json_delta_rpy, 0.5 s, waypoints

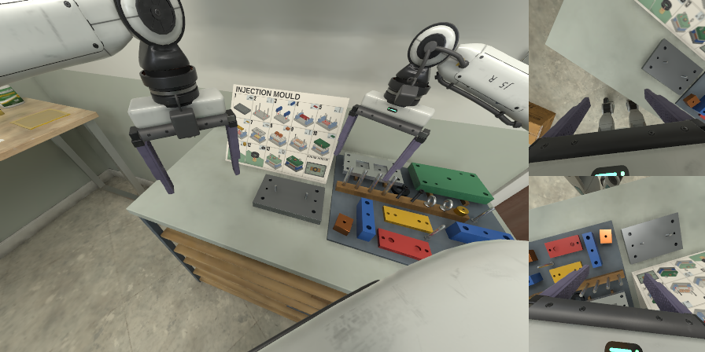R 380 -422 177, 2 10 -99, 92 40 6, 128. L 441 -20 223, 0 0 -100, 0 -100 0, 128. Base. Camera 145 -32 489, 65 -28 -70, -39 -92 0

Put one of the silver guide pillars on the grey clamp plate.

{"right": {"position": {"x": 18.7, "y": -3.7, "z": 3.1}, "rotation": {"roll": -5.9, "pitch": 1.0, "yaw": -5.5}}, "left": {"position": {"x": -0.2, "y": -0.2, "z": 0.2}}}
